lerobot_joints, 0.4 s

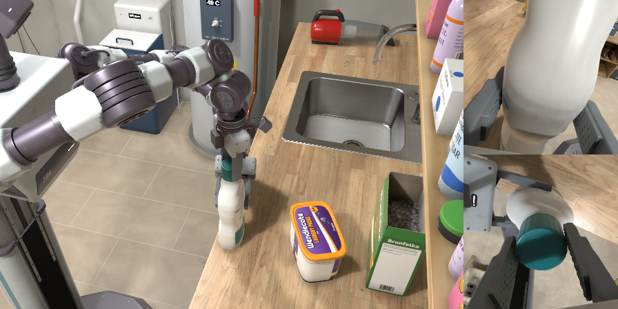R joints 120 -20 -115 63 -71 41 134, 507 132 1155, 0 -1 -100, 64 -77 0, 51. L joints 50 59 -68 98 -28 32 48, 507 130 1032, 16 -94 -31, -99 -17 -1, 64. Torso joints 826. Camera 734 -656 1925, -21 72 -66, 96 27 -1
{"right_j1.pos": 120.1, "right_j2.pos": -19.7, "right_j3.pos": -115.1, "right_j4.pos": 63.2, "right_j5.pos": -70.9, "right_j6.pos": 40.9, "right_j7.pos": 133.5, "right_grip.pos": 49, "left_j1.pos": 49.9, "left_j2.pos": 58.6, "left_j3.pos": -68.4, "left_j4.pos": 98.3, "left_j5.pos": -28.2, "left_j6.pos": 32.0, "left_j7.pos": 48.4, "left_grip.pos": 61, "t1.pos": 825.7}

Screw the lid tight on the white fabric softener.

{"right_j1.pos": 119.9, "right_j2.pos": -19.9, "right_j3.pos": -115.0, "right_j4.pos": 62.6, "right_j5.pos": -71.5, "right_j6.pos": 40.9, "right_j7.pos": 134.8, "right_grip.pos": 73, "left_j1.pos": 48.5, "left_j2.pos": 59.2, "left_j3.pos": -67.6, "left_j4.pos": 99.9, "left_j5.pos": -26.3, "left_j6.pos": 29.7, "left_j7.pos": 49.7, "left_grip.pos": 86, "t1.pos": 825.8}
